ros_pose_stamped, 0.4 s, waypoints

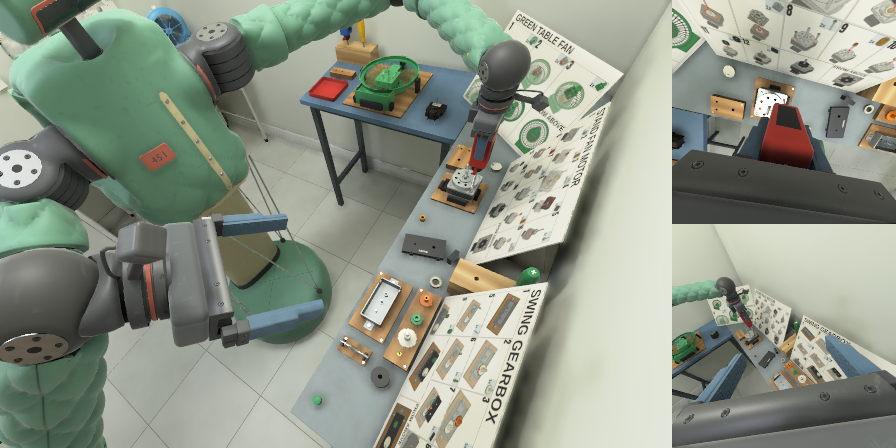R 695 -61 524, 38 79 -48, 90 -43 0, 110. L 677 498 228, 0 0 -100, 17 -99 0, 42. Camera 880 -112 824, -49 32 -81, 73 65 -18
right_pose: {position: {x: 0.6948, y: -0.0611, z: 0.5243}, orientation: {x: -0.726, y: -0.460, z: -0.432, w: 0.274}}
right_gripper: {position: 0.1100}
left_pose: {position: {x: 0.6769, y: 0.4979, z: 0.2277}, orientation: {x: 0.996, y: 0.086, z: 0.000, w: 0.001}}
left_gripper: {position: 0.0418}

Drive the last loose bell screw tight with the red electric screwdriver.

right_pose: {position: {x: 0.6940, y: -0.0611, z: 0.5243}, orientation: {x: -0.725, y: -0.460, z: -0.433, w: 0.274}}
left_pose: {position: {x: 0.6767, y: 0.4986, z: 0.2304}, orientation: {x: 0.996, y: 0.086, z: 0.000, w: 0.001}}
left_gripper: {position: 0.0301}
